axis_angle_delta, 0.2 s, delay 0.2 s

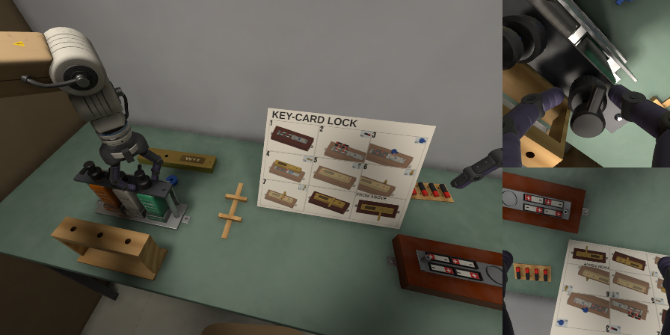R 310 -357 374, 0 0 -100, 0 100 0, 126, tips 0 -74 146, 0 74 147. L 438 293 170, 0 0 -100, 61 -79 0, 39, tips 0 28 146, 0 -28 146. Base. Head 3 49. Camera 94 4 633, 66 3 -75, 5 -100 0

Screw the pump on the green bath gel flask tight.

right position: 0.0 0.0 0.0
left position: 0.0 -0.1 0.0; rotation: 0.00 0.00 1.00 53.4; gripper: 3.9; thumb: 0.0 0.0 0.0; index: 0.0 0.0 0.0
base: 0.0 0.0 0.0
